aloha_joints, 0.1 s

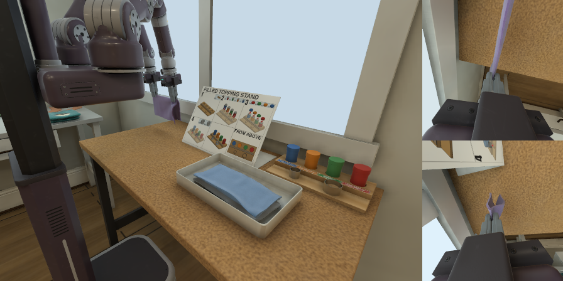R joints -41 62 -9 88 -9 34 138, 458 135 196, 12 -1 -99, -99 0 -12, 5. L joints 20 40 13 103 8 17 -117, 460 327 196, 11 -1 -99, -99 0 -11, 5. Torso joints 845. Base. Camera -171 -753 393, 67 65 -37, 70 -71 2
[0.348, 0.705, 0.228, 1.796, 0.137, 0.302, -2.043, 0.05, -0.720, 1.090, -0.163, 1.534, -0.150, 0.598, 2.417, 0.05, 0.845, 0.000, 0.000, 0.000]

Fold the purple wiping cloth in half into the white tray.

[0.344, 0.691, 0.233, 1.813, 0.136, 0.289, -2.040, 0.05, -0.721, 1.075, -0.159, 1.556, -0.157, 0.583, 2.425, 0.05, 0.845, -0.023, -0.021, 0.000]
